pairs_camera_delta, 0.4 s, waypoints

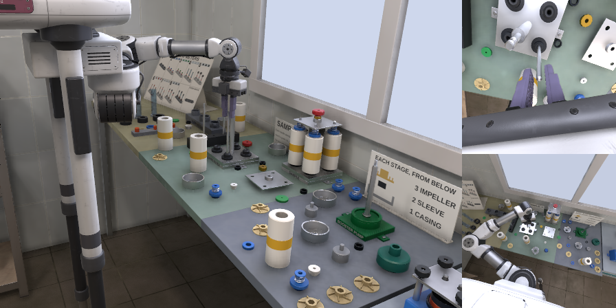R -9 -139 1447, -3 93 36, 86 21 -47, 18. Base. Camera 588, 4 -93 -36

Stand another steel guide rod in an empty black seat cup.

position x=-11 y=-61 z=+3 rotation rx=+0.0 ry=+0.0 rz=+0.0 grip=+9 | base forward=-1 left=+1 turn_left=+0.0
